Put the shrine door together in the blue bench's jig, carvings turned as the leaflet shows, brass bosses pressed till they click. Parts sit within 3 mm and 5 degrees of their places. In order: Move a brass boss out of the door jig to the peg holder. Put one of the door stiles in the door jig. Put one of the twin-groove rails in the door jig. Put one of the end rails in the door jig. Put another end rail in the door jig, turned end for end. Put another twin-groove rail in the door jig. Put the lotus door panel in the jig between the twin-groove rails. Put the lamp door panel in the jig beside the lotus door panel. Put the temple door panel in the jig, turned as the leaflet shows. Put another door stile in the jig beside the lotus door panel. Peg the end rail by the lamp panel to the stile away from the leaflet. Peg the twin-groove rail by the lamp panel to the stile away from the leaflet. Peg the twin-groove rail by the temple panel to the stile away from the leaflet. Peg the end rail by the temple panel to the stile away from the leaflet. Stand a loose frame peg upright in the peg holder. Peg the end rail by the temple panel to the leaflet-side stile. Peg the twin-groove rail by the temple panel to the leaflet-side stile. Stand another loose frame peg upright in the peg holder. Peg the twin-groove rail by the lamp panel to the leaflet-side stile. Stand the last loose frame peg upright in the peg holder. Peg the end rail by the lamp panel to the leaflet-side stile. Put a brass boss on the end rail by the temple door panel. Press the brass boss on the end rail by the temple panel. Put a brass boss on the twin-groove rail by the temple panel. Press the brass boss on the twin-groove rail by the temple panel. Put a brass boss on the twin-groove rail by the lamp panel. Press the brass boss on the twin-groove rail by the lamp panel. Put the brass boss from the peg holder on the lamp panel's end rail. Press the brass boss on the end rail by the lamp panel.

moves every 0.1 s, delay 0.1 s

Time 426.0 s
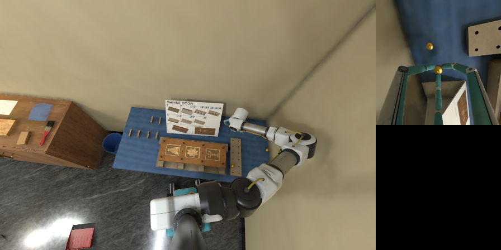C564 R582788382502598521429517432021t500483699i515508700m486508699e628670303

R481473440499497501500
R470476445499497500500
R459480453499497500500
R447487464499497500500e495504508
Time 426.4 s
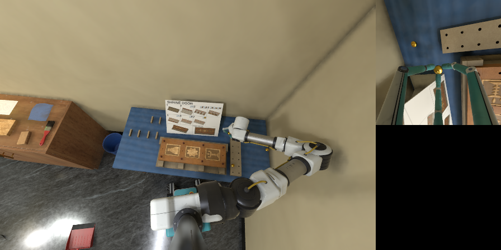C564 R574779364501598521431516429021t500483699i515508700m486508699e633667294

R438492474500497500500e487508523
R434496482500497500500
R432498485500497500500
R432499487499497500500
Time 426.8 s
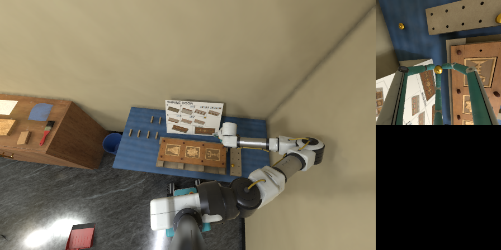C564 R553778356500598521434516427021t500483699i515508700m486508699e627671304

R432499487499497500500
R432499488500497500500
R432499488500497500500e459518539
R432499487500497500500e455518538
